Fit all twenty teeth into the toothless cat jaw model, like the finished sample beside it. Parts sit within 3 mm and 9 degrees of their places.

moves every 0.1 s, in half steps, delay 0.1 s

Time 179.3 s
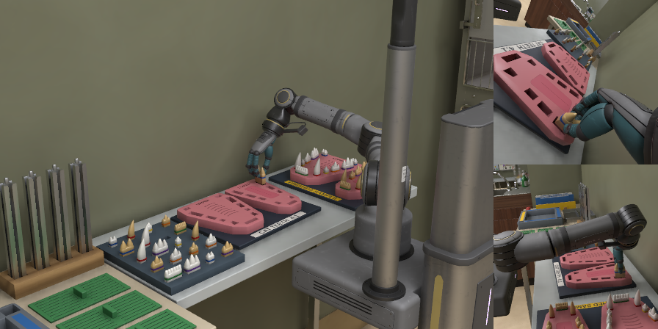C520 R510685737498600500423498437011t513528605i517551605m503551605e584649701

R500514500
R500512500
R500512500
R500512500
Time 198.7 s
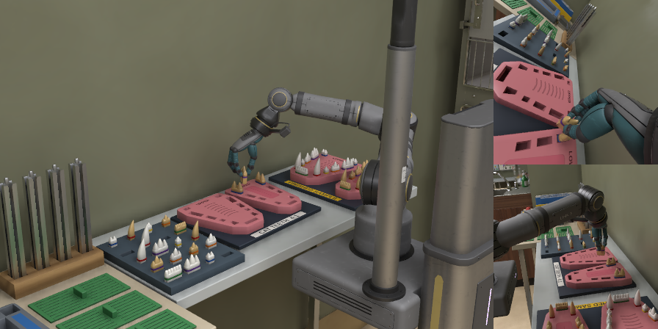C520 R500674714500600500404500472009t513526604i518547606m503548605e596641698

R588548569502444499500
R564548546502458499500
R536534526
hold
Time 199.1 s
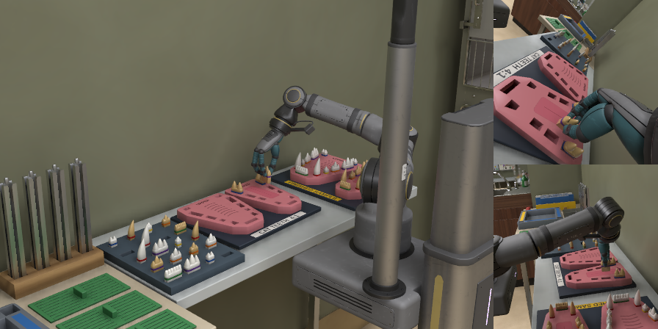C520 R515681727499600499417499444009t513526604i518547606m503548605e597649699

hold
R503500501501498497500
hold
hold
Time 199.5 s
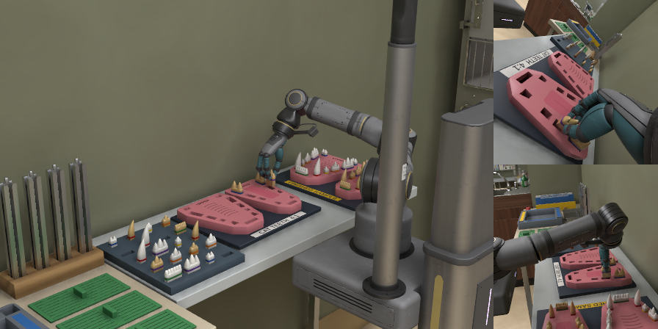C520 R517683728499600500420499440009t513526604i518547606m503548605e596650699

hold
R498500501
R496502498501502497500
R495506496502504492500
R497508495
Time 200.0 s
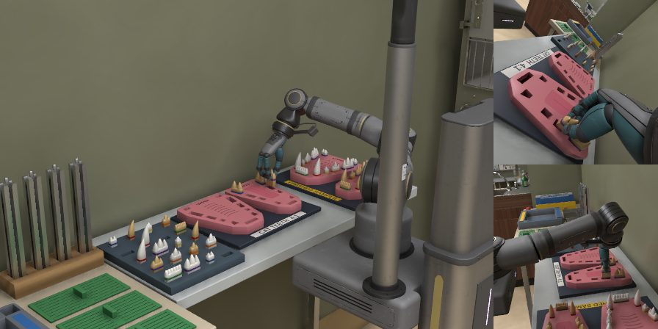C520 R517683728500600500420500439009t513526604i518547606m503548605e596650699

R498512497
R499512498
R500514500
R500514500
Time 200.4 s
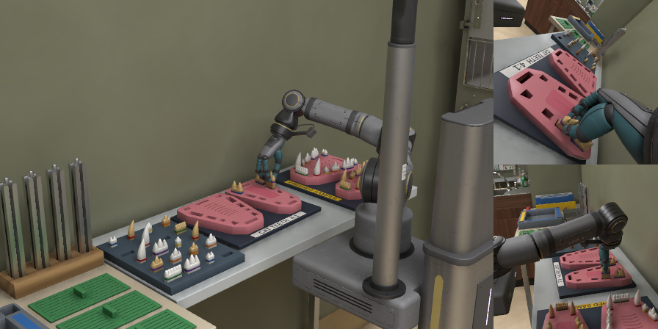C520 R517684727504600501420504441009t513526604i518547606m503548605e596649699

R500514500
R500514500
R500514500
R500514500
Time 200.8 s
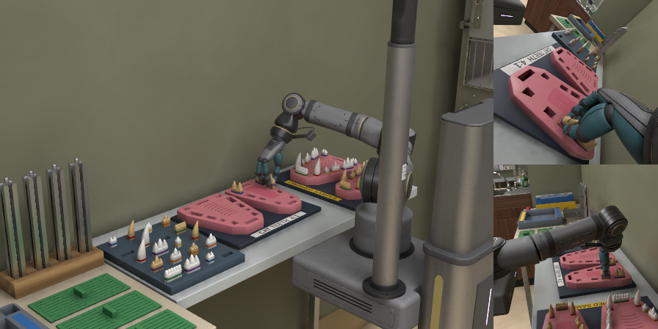C520 R516687727504600501420503441009t513526604i518547606m503548605e596650699

R500514500
hold
hold
hold
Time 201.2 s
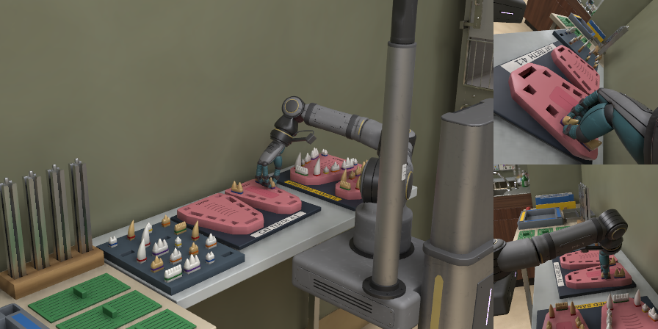C520 R516689727504600501420503441009t513526604i518547606m503548605e596651699

hold
Rt500504499i500497499m500499500
Rt501500500i500499500m500499500
R500498500t500499500i500501500m500501500
Rt500498500i500502500m500502500
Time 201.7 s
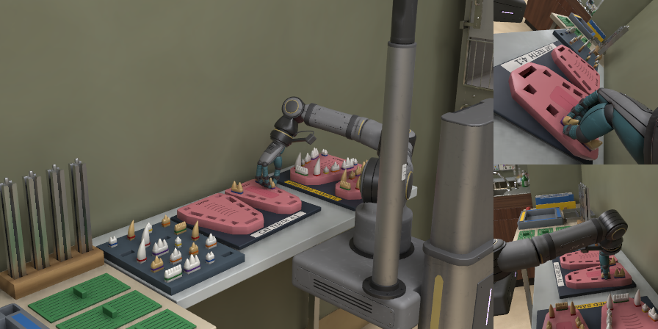C520 R516689727504600501420503441010t512526604i518548606m503549605e596651699

R501496502t500498500i500503500m500503500
R500494500t500497500i500503500m500503500
R500484500t500492500i500511500m500509500
R499474498t500488500i500515500m500514500
R494456494500504500500t500491500
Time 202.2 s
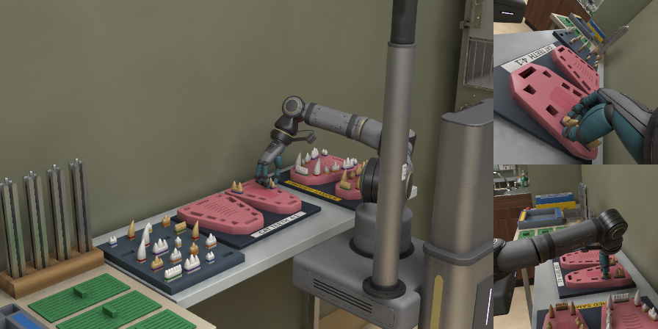C520 R517688727504600501420504441019t512521605i518552606m503553605e596651699

R488442484500508500500m500508500e501476497
R474448459500520500500e513478495
R459462433500530500500e523482491
R440480400500542500500e526476489
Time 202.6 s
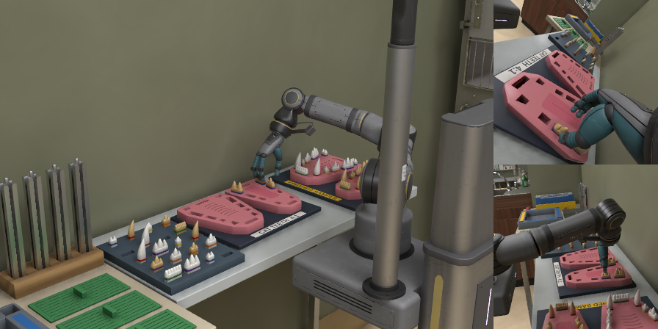C520 R515681726504600501417504444040t512513605i518565606m503565605e596648699

R426492376501548502500e524470489
R416496359499550503500e510454490
R412498352499552503500e495442491
R410500349499552503500e474424492
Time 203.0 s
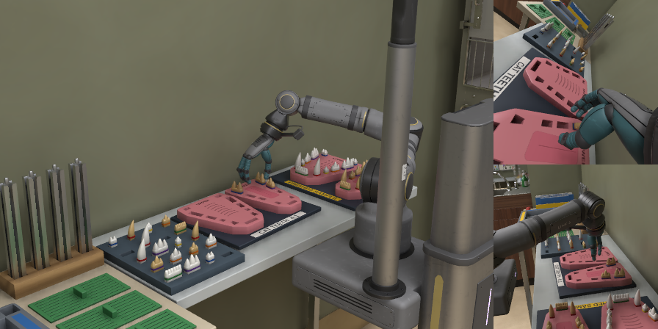C520 R505679709504600501407504464040t512512605i518565606m503566605e600643697

R410500349500552504500e452408489
R411500346500552504500e429392481
R411500346500552504500e404384470
R411502346499552503500e381382458
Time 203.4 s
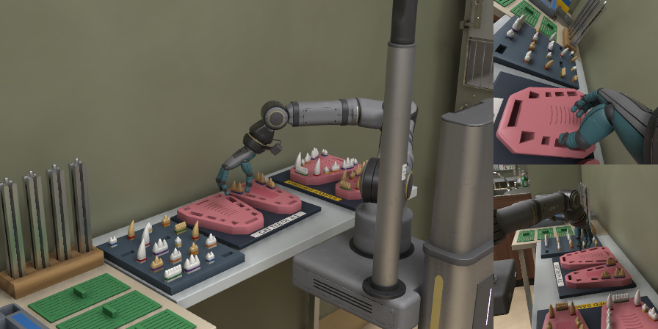C520 R491678687504600501400504491041t512512605i518565606m503566605e594630696

R409500347499552503500e363390443
R410500349500552504500e351406429
R409498350500554504500e344426417
R409496350500554504500e340450407
